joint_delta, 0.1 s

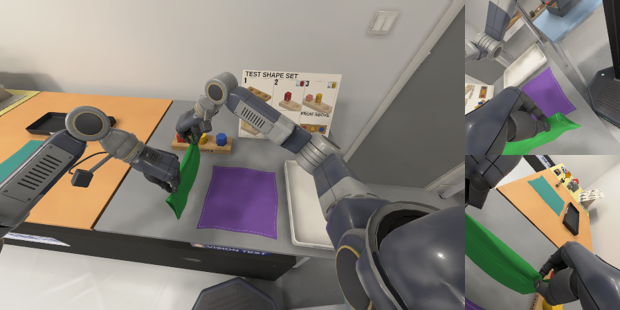R joints 20 73 -60 75 72 -76 -24, 577 -19 164, 11 -5 -99, 38 92 -1, 0, tips 16 41 123, 17 54 124, 6 45 63, -10 43 56, -22 42 51. L joints 37 75 -70 95 106 -89 -56, 407 69 163, 3 0 -100, 38 92 2, 0, tips 15 -46 125, 16 -59 127, 6 -45 63, -10 -43 56, -22 -42 51. Torso joints 528. Base. Camera 110 -23 588, 64 -19 -74, -29 -96 0

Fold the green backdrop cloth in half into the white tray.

R590478503588511467480500t501515494i503484493m500500500r500499501l500500500 L436505497535475551585500t502476489i505527488m500500500r500500500l500500500 B500500500
